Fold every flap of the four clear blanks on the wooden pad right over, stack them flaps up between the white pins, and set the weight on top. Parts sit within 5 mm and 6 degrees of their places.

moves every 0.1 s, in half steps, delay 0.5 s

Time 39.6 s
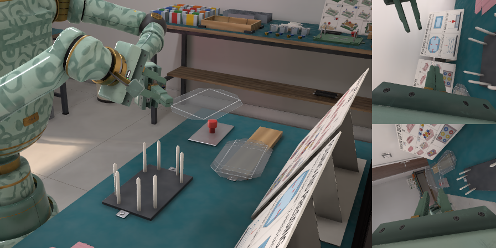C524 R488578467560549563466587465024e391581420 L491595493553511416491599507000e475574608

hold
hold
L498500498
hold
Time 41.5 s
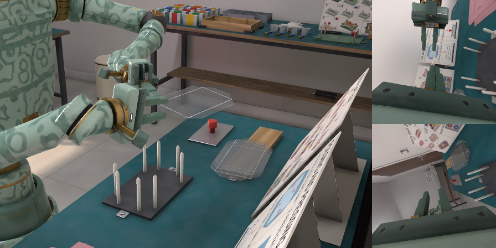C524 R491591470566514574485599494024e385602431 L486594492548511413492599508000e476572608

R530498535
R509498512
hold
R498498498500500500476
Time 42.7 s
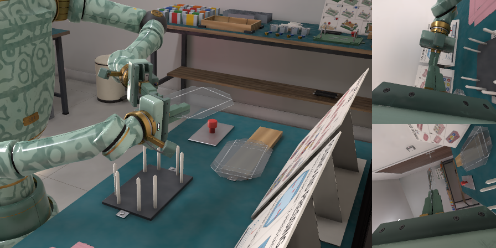C524 R503595485566500575493600506000e395608447 L486594492548511413492599508000e476572608

L498500502
L499500520498494498500
L501500554498482496500
L512512576498474496500
L530532579500470496500e480526543
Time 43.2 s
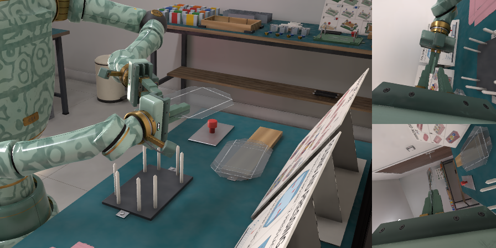C524 R503595484566501575493600506000e395608447 L487594492548511413491599508020e476572608

L555542566502470498500e483520529
R500500500 L580538548502470498500e491514514
L596526542502476498500e495498514
L600514541e497482526
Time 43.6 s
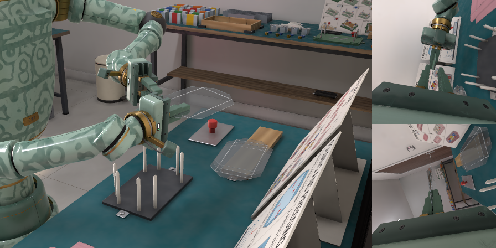C524 R503595484566501575493600506000e395608447 L487594497554510416492599507020e474574612

L598506537e499474526
L591504528e501480514
L572488509500500500496e506478498
L537468486
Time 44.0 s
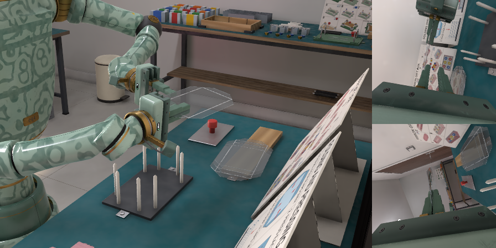C524 R503595484567501575493600505000e395608447 L498602511571509430493600506020e471578619

L513458477
L499460480
L489468484
L483480483
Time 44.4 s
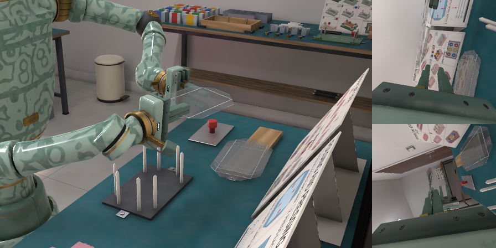C524 R503595485567501575493600505000e395608447 L519604519574509433493600506020e471574623

L481492479
L479502477
L483506483
L492504492
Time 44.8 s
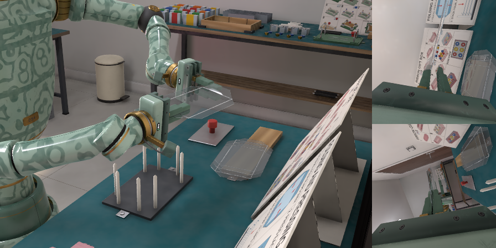C524 R503595484567500575493600506000e395608447 L524597515574509433493600506016e473570620

hold
hold
L498500502500500500484
hold
